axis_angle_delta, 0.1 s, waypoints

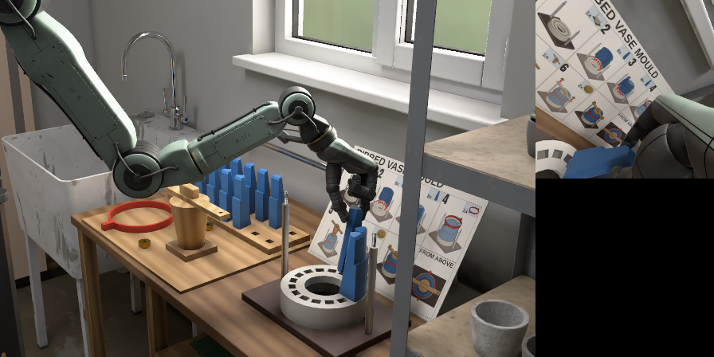R 494 -499 228, -21 -26 -94, 87 -50 -6, 9, tips 20 36 148, 21 76 150, 8 54 76, -13 52 68. Camera -701 -1155 814, 75 56 -35, 59 -80 0

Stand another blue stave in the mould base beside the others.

position: 0.0 -1.5 -0.1; rotation: -0.06 0.02 -1.00 12.7; gripper: 0.0; thumb: 0.2 1.8 -0.6; index: 0.3 -1.8 -0.6; middle: 0.0 -0.1 0.1; ring: 0.0 0.0 0.0
